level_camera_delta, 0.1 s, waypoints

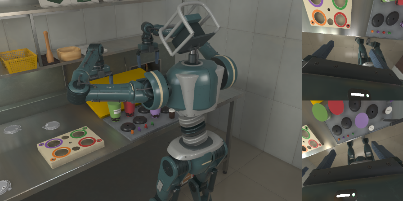R -27 492 1550, 0 100 0, 86 0 51, 110. L -272 546 1297, 1 100 1, 86 -2 52, 110. Base. Camera 902, -1 43 90, 100 2 0

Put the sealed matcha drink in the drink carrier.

R501500499 L501499499500500500500 B515519487
